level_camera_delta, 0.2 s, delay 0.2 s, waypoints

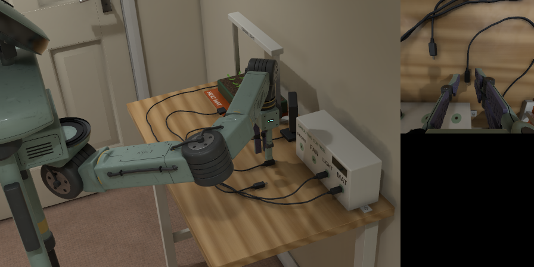R 97 936 1340, 0 100 0, -34 0 94, 32. Camera 1811, -5 54 84, 100 9 0

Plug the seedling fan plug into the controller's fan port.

R500511500500500500500
